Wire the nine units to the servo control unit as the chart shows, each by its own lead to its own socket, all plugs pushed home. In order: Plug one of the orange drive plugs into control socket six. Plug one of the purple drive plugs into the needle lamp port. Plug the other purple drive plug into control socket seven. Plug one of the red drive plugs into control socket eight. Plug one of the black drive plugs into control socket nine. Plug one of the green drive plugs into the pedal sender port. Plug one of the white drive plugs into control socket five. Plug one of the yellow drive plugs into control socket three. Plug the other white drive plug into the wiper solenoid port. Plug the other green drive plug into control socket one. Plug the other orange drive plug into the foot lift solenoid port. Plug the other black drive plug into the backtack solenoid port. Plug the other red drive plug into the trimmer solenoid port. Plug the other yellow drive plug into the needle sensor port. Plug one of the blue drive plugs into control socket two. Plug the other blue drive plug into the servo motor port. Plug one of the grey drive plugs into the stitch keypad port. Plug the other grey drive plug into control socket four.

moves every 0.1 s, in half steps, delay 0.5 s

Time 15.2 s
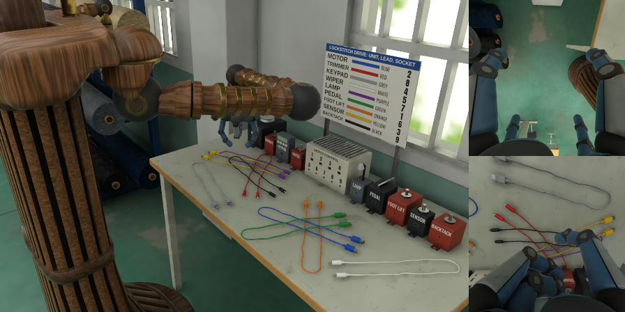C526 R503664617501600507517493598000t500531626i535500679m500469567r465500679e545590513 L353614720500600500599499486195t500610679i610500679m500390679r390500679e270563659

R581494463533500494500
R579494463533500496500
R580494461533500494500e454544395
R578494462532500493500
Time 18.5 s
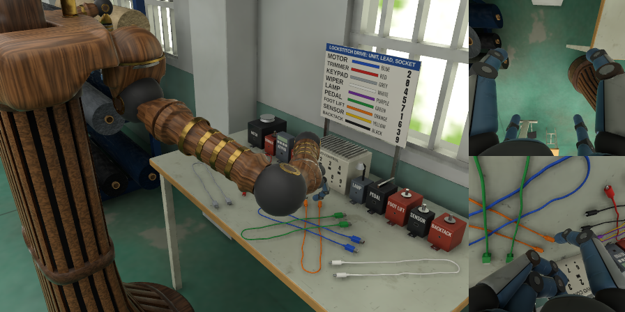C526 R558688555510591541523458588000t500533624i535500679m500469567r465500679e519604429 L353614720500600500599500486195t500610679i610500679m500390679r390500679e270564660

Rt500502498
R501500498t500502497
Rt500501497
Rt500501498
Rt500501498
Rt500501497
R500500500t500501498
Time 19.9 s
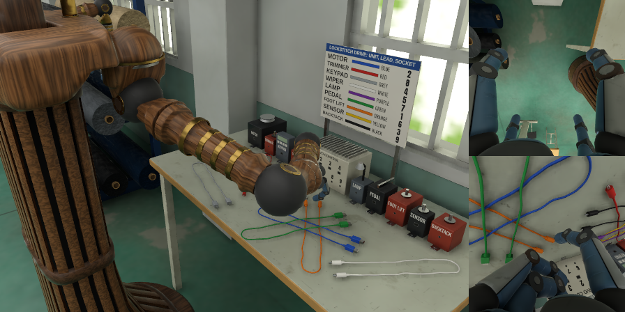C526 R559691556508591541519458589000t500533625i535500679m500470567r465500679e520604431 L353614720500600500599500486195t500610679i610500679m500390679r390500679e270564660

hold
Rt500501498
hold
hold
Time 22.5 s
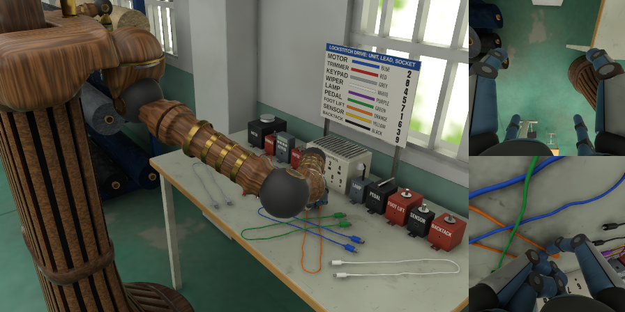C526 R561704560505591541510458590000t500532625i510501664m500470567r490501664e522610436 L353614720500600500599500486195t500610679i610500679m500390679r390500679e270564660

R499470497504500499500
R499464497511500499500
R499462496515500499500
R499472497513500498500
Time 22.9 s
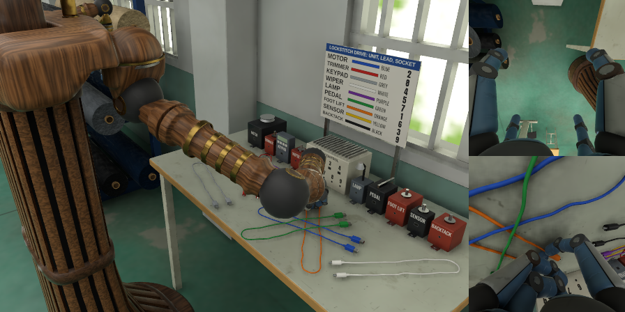C526 R561703560505591541510458590000t500533624i509498663m500470567r491499664e522610436 L353614720500600500599500486195t500610679i610500679m500390679r390500679e270564660

R501482498511500499500
hold
hold
hold
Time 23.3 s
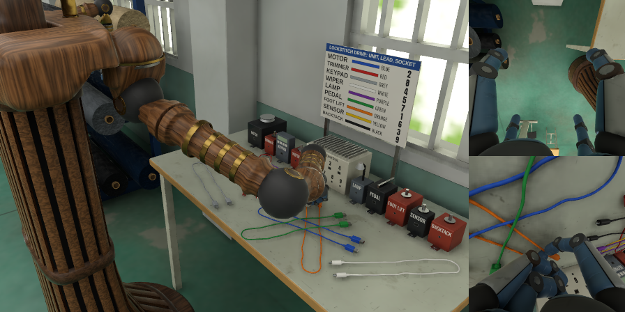C526 R560696560506588547510453588000t500533625i509498663m500470567r491498664e520609432 L353614720500600500599500486195t500610679i610500679m500390679r390500679e270564660

hold
hold
R496494513500502500500
R494488530498508499500
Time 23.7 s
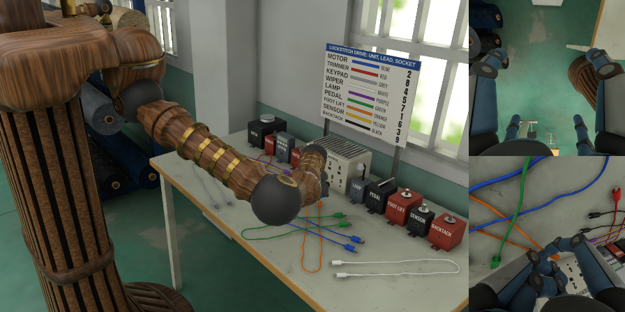C526 R561694560506586551510449585000t500533625i509498663m500470567r491498663e517610430 L353614720500600500599500486195t500610679i610500679m500390679r390500679e270564660

R490482551496522501500
R487480565493534502500
R486486561491540501500
R490492543489544503500e529522564
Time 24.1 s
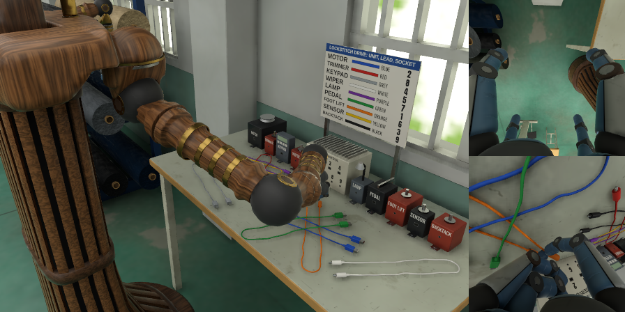C526 R561694560506586551510449585000t500533625i509498663m500470567r491498663e518610430 L353614720500600500599500486195t500610679i610500679m500390679r390500679e270564660

R491496533491546503500e526522563
R494496530491546503500
R493498534490546505500
R493500542492546506500
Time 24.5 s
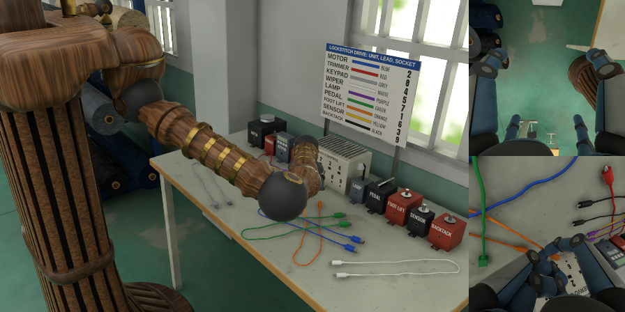C526 R559690573515588544530453583000t500533625i509498663m500470567r491498663e524614441 L353614720500600500599500486195t500610679i610500679m500390679r390500679e270564660

R493506561494538506500
R499510575494528504500e527514605
R514518568497516501500e520506588
R529524547
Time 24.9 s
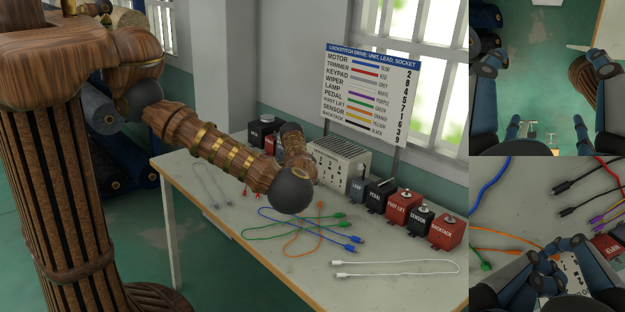C526 R558690580525592530559461571000t500533625i509498663m500470567r491498663e529619455 L353614720500600500599500486195t500610679i610500679m500390679r390500679e270564660

R534524530
R534522519501500498500
R523516512
R515510507
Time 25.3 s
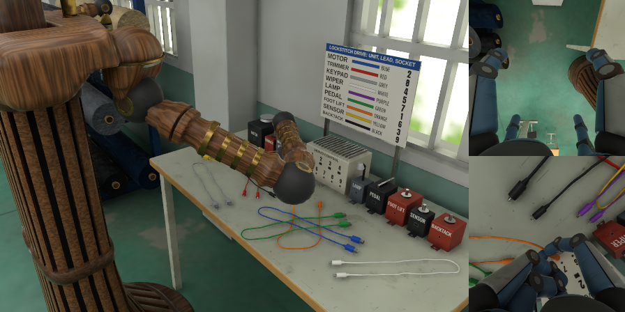C526 R559693594527594521574466557000t500533625i509498663m500470567r491498663e534623475 L353614720500600500599500486195t500610679i610500679m500390679r390500679e270563660

hold
hold
R499498497
hold
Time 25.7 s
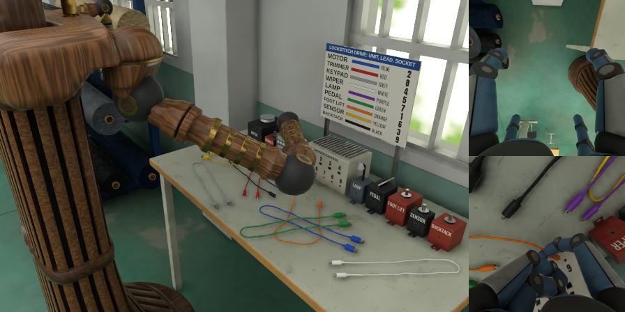C526 R565697600528594520575466557000t500533625i509498663m500470567r491498663e535624482 L353614720500600500599500486195t500610679i610500679m500390679r390500679e270563659

hold
R502498501
R505498504
R509498505499500502500
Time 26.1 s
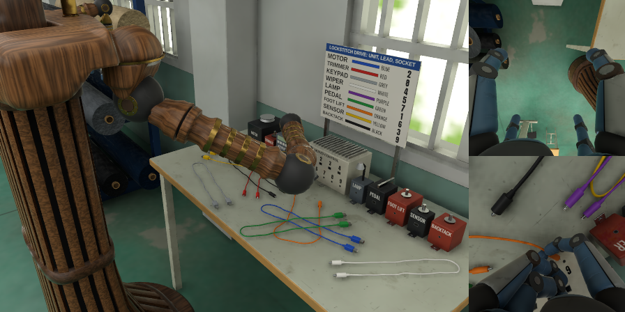C526 R566698601528594521574465557000t500533625i509498663m500470567r491498663e535625482 L353614720500600500599500486195t500610679i610500679m500390679r390500679e270563659

R513498506
R513500506502502501500
R511500506
R509498505500500500500e506492513
R507498504
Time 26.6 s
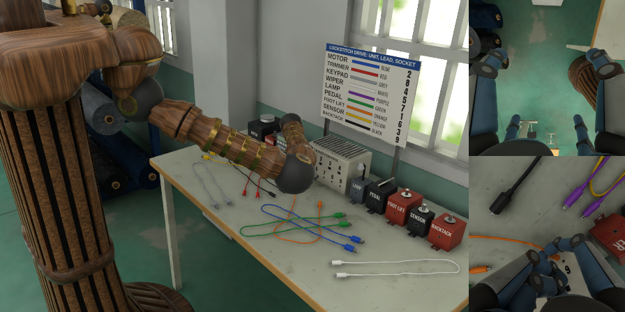C526 R567698602527594520575466557000t500533625i509498663m500470567r491498663e535624484 L353614720500600500599500486195t500610679i610500679m500390679r390500679e270563659

R505498504
R508496502
R510496503
R510494503500502500500
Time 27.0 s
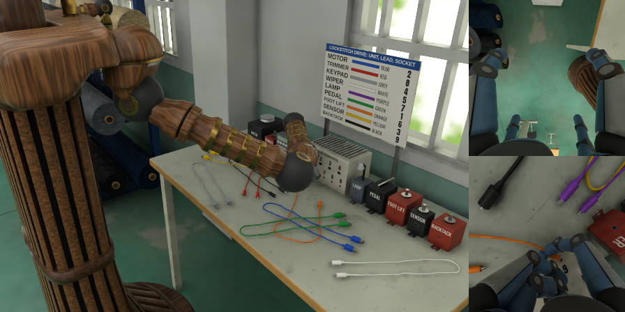C526 R569698603527594521575466556000t500533625i509498663m500470567r491498663e536624486 L353614720500600500599500486195t500610679i610500679m500390679r390500679e270564659

R511494504
R513494504
R513494506503502499500
R513492506
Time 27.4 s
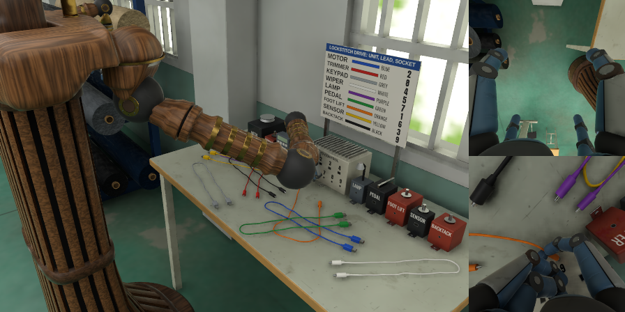C526 R571698604527594520575466557000t500533625i509497663m500470567r491497663e536623487 L353614720500600500599500486195t500610679i610500679m500390679r390500679e270564659

R515494507
R516494507
R518494508501502498500
R516496507
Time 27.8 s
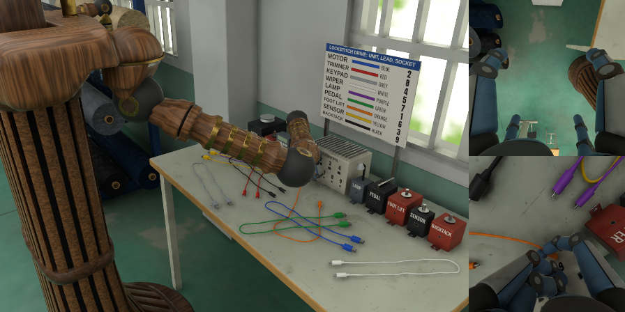C526 R572697605527594520576467556000t500533625i509494663m500470567r491494663e536623489 L353614720500600500599500486195t500610679i610500679m500390679r390500679e270564659

Rt500501493
hold
Rt500501492
Rt500502495
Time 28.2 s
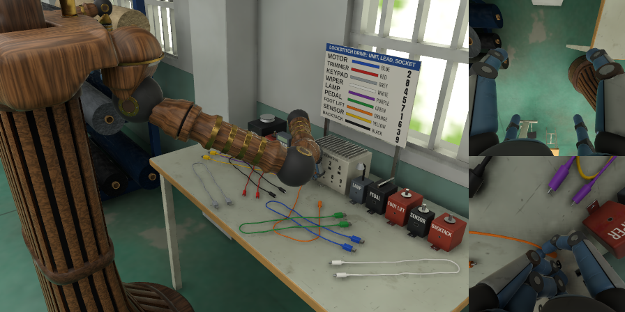C526 R574697606528594520576466555000t500533625i509492663m500470567r491492663e536623490 L353614720500600500599500486195t500610679i610500679m500390679r390500679e270564660

R513496504t500502498
Rt500502499
Rt500500498
R508498501i492505494m501520469r509505494
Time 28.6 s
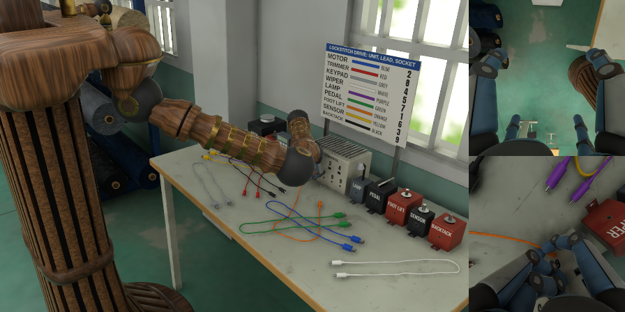C526 R574697607529594521576465555000t500532623i509490663m500470567r491490663e536623489 L353614720500600500599500486195t500610679i610500679m500390679r390500679e270564660

R503498497t500501498
R498500493t500501497
R492502491t500502496i491505494e502494501
R489502490
R489500490
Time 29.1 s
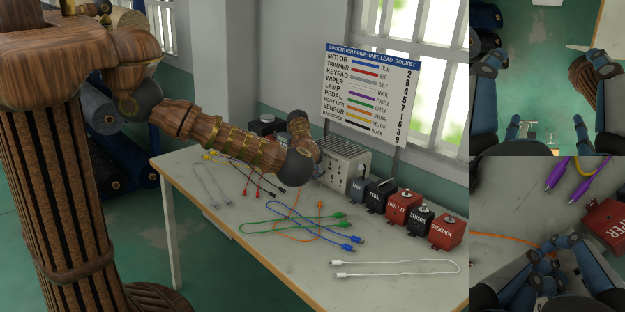C526 R574697607529593521576464555000t500532623i509490663m500470567r491490663e536623489 L353614720500600500599500486195t500610679i610500679m500390679r390500679e270564660

R490500491499500502500
hold
hold
hold
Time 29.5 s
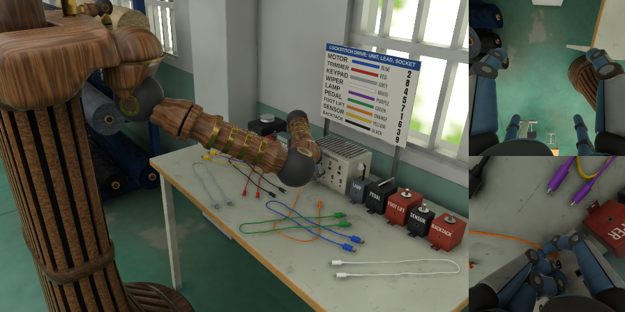C526 R572697606528594520576465555000t500532623i510496663m500470567r491496664e536623488 L353614720500600500599500486195t500610679i610500679m500390679r390500679e270563659

hold
hold
hold
Rt500500498i502500500r498500500
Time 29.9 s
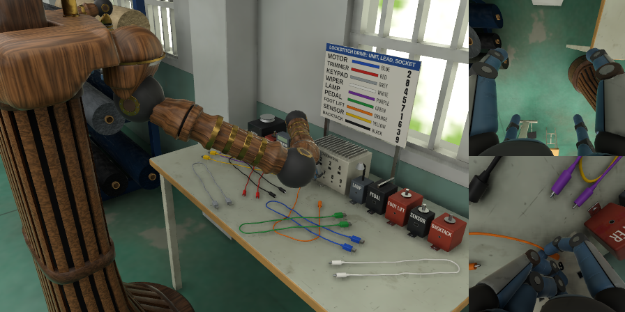C526 R572697605527594520576466555000t500532624i509497663m500470567r491497664e536623488 L353614720500600500599500486195t500610679i610500679m500390679r390500679e270563659

Ri502502500r498502500
Rt500501498i502503500r498503500
Rt500501497i502502501r498502500
Rt500502496i504501503r496501503
hold
Ri504500503r496500503
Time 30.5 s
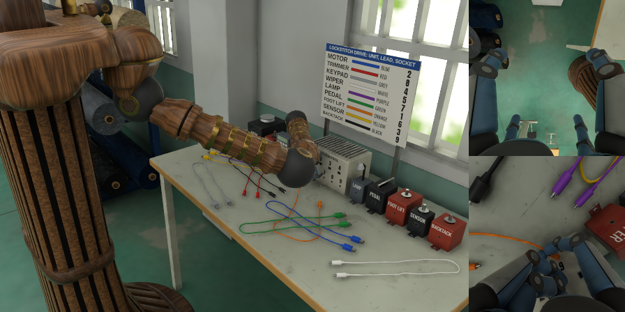C526 R571697605527594520576466555000t500532624i510498663m500470567r490498663e536623488 L353614720500600500599500486195t500610679i610500679m500390679r390500679e270563659

Rt500501498i504500503r496500503
Rt500500498i504500502r496500502
Rt500501498i504500502r496500502
Rt500501497i504500502r496500502
Rt500502496i504500502r496500502
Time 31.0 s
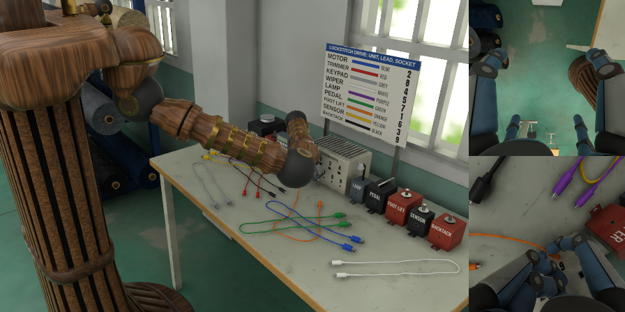C526 R571697605527594520576466555000t500532623i514500666m500470567r486500666e536623488 L353614720500600500599500486195t500610679i610500679m500390679r390500679e270563659

R499496497i505500503r495500503
R494488494i505500503r495500503
R487472489t500501498i505500503r495501503
R471446486500504500500i505500503r495501503
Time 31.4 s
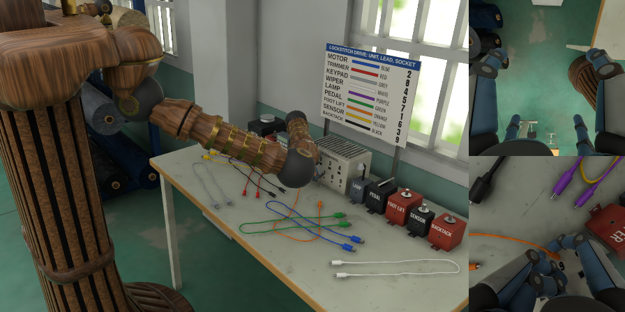C526 R571697605527594520576466555000t500532624i518500668m500470567r482500668e536623488 L353614720500600500599500486195t500610679i610500679m500390679r390500679e270563659

R456424488500508500500i505500502r495500502e511474493
R446416503500518500500t500501497i504500502r496500502e515472518
R446420522500528500500i503500502r496500502e514478547
R457442528501536498500e509488564
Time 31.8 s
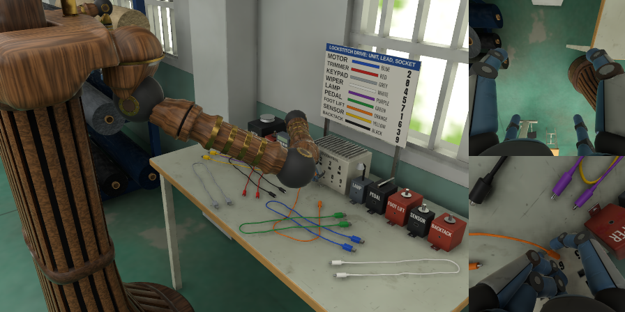C526 R570696604527594520576466555000t500532623i524500672m500470567r477500671e536622486 L353614720500600500599500486195t500610679i610500679m500390679r390500679e270563659

R469468524499544497500t500502496i502501501e502502566
R478486516499548497500i502501501r498500501e497508566
R481492513501548498500t500502497i502500501e494512563
R486494510501548498500t500502497r499500501e493510561
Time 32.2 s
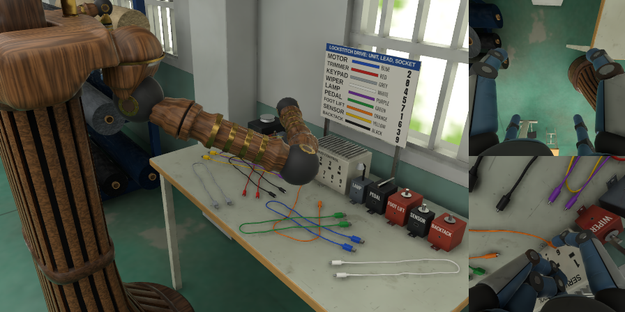C526 R561680604530594518581465547000t500532624i529499674m500470567r471500674e539617489 L353614720500600500599500486195t500610679i610500679m500390679r390500679e270564659

R487496508499548497500t500502497i501500501r499500501e499492561
R487498508499548497500t500501497i501500501r499500501e508464559
R487500508499548496500t500501498i501500501r499500501e510452558
R489498509499548497500i501500501r499500501e508450559
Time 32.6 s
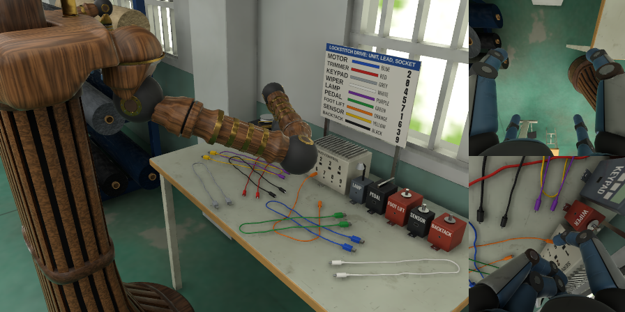C526 R555673609536593506592464513000t500532625i531500676m500470567r469500676e538619501 L353614720500600500599500486195t500610679i610500679m500390679r390500679e270563659

R489500509499548497500t500501497i501500501r499500501e505448561
R486500510499548497500i501500501r499500501e504446560
R484502511499546497500i501500501r499500501e499450561
R480504515498546499500t500502497i501500501r499500501e493452565
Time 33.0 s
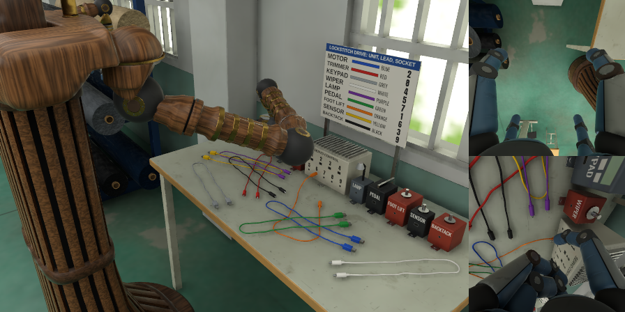C526 R552673611537592492590462479000t500533624i533500677m500470567r467500677e540613513 L353614720500600500599500486195t500610679i610500679m500390679r390500679e270563659

R475512519500546500500e488458568
R465530529500538500500e480482569
R458548533500528500500t500501498e472514567
R467552523500518500500
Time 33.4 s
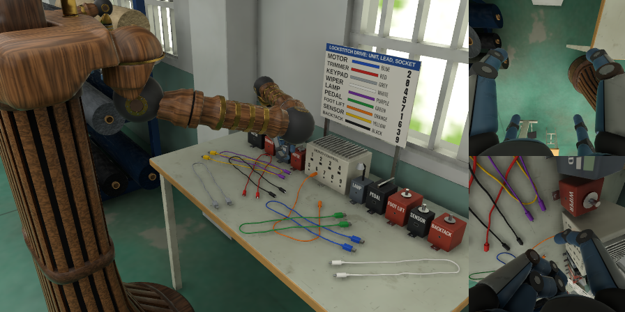C526 R549673613535591479578460453000t500532624i534500678m500470567r466500678e540602526 L353614720500600500599500486195t500610679i610500679m500390679r390500679e270564659

R484548510
R496534501t500501497
R497520495502500501500
R499508496
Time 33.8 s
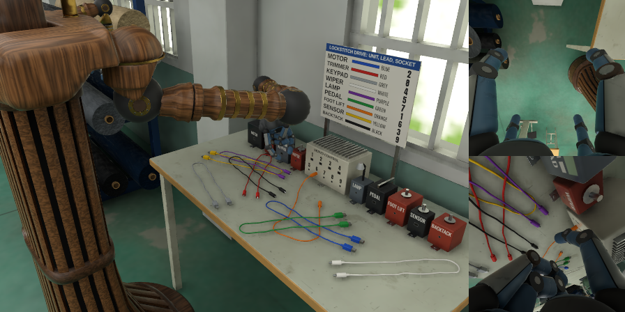C526 R543678618527591468560458431000t500533624i535500679m500470567r465500679e537598540 L353614720500600500599500486195t500610679i610500679m500390679r390500679e270563659

R501500498
Rt500502497
hold
Rt500501497
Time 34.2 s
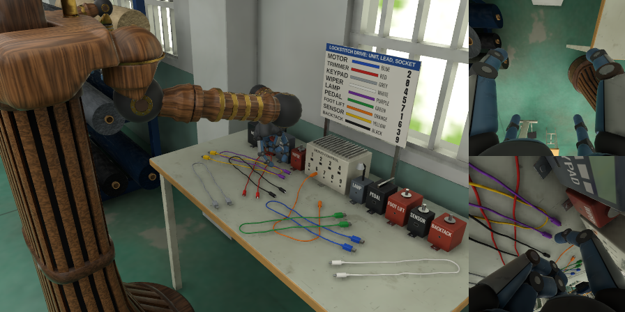C526 R539688620525591466555458428000t500533625i535500679m500470567r465500679e534603542 L353614720500600500599500486195t500610679i610500679m500390679r390500679e270563659

Rt500500498
hold
Rt500501497
R499500497t500501498
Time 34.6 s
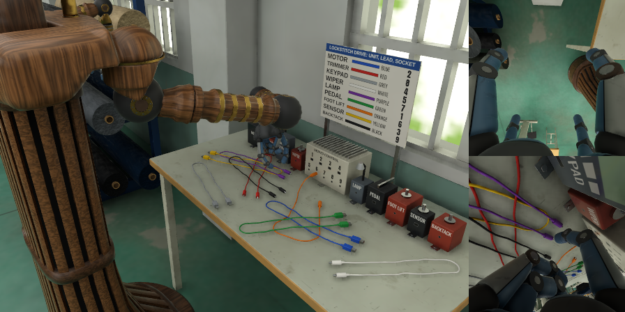C526 R539688621525591467555458428000t500533624i535500679m500470567r465500679e534603542 L353614720500600500599500486195t500610679i610500679m500390679r390500679e270564659

R499510496501494498500
R497522495501486498500
R498536493500484500500t500501498e496512499
R498544493500484500500e496512501
R499536496
R497524497502496501500t500501499
R499510497
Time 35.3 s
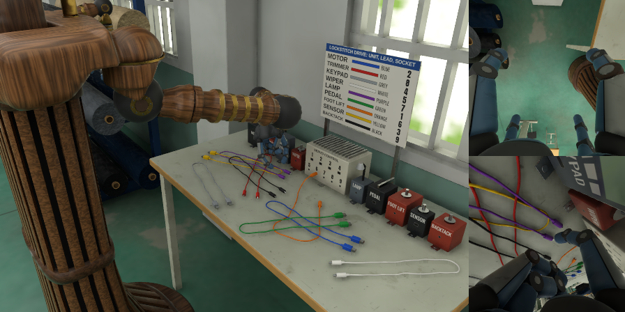C526 R539691620527591468559458431000t500532625i535500679m500470567r465500679e534604541 L353614720500600500599500486195t500610679i610500679m500390679r390500679e270564659

hold
hold
Rt500501498
hold
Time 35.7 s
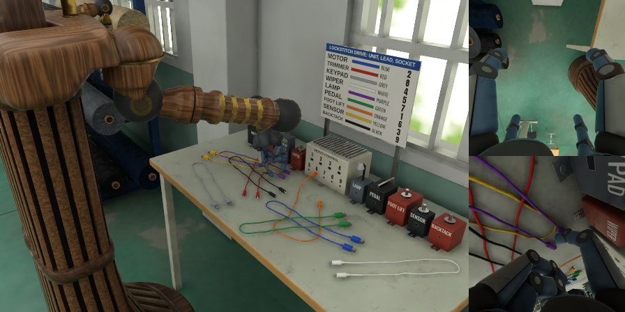C526 R539698620529591470563458435000t500532625i535500679m500470567r465500679e534607541 L353614720500600500599500486195t500610679i610500679m500390679r390500679e270563659

hold
hold
Rt500501499i499500500r501500500
Rt500500499i498500499r502500499
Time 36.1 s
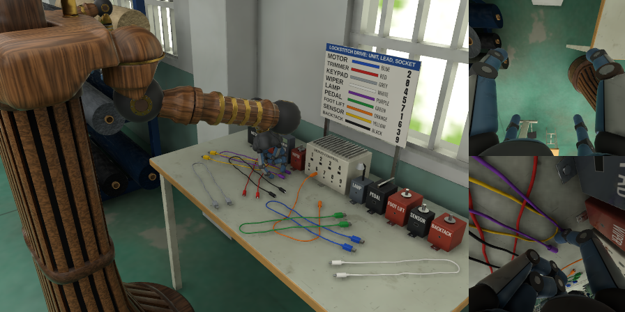C526 R539699620529591471564458435000t500533625i535500679m500470567r465500679e534607541 L353614720500600500599500486195t500610679i610500679m500390679r390500679e270563659

hold
Rt500501499i498500499r502500499
Rt500501498i498500499r502500499
Ri498500499r502500499
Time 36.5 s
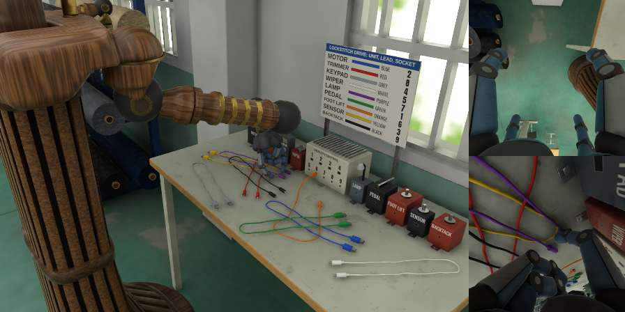C526 R539699620529591471564458435000t500533625i535500679m500470567r465500679e534607541 L353614720500600500599500486195t500610679i610500679m500390679r390500679e270563659

Rt500501498i498500499r502500499
Rt500501498i498500499r502500499
Ri498500499r502500499
Rt500501499i498500499r502500499
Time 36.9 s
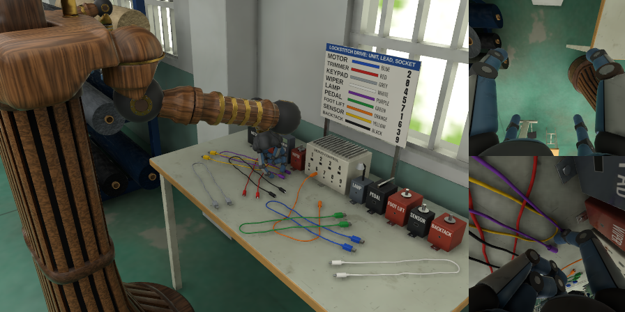C526 R539699620529591471564458435000t500532626i533500678m500470567r467500678e534607541 L353614720500600500599500486195t500610679i610500679m500390679r390500679e270563659

Ri498500499r502500499
Ri498500499r502500499
R501502496t500502496i483500491r517500491
R504518493500502500500i483500491r517500491
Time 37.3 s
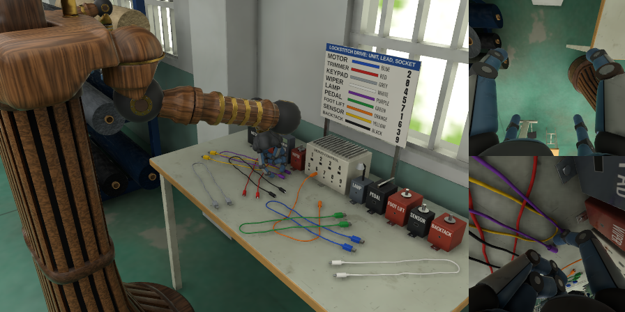C526 R539699620529591471564458435000t500532625i530500677m500470567r470500676e534607541 L353614720500600500599500486195t500610679i610500679m500390679r390500679e270563659

R505534491i484500491r516500491
R504526493i485500489r515500489
R502510494i485500489r515499489
Ri486498488r514498488
R499502496t500501496i486497488r514498488
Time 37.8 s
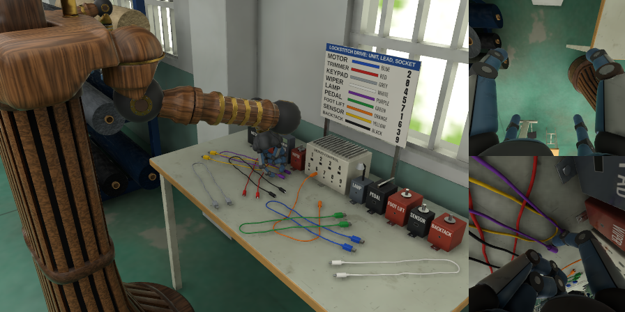C526 R540701620529591470563458435000t500533625i518500670m500470567r482500670e533608541 L353614720500600500599500486195t500610679i610500679m500390679r390500679e270563659

R499498496r514497488
R499490497
R499478497498500499500t500502498e501486511
R499468497497500497500e501476515
